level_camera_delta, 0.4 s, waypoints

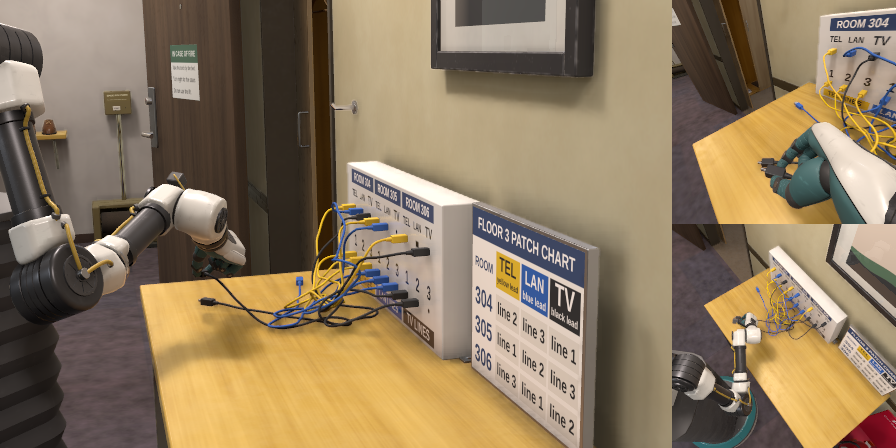R -254 408 1668, -48 75 46, 70 0 72, 3, tips 16 34 124, 16 59 125, 7 45 63, -10 43 56, -22 42 50. Base. Camera 496, 0 19 98, 100 2 0

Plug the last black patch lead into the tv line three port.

R530480470502535501497t502522491i503478490m500500501r500500500l501499501 B500500500
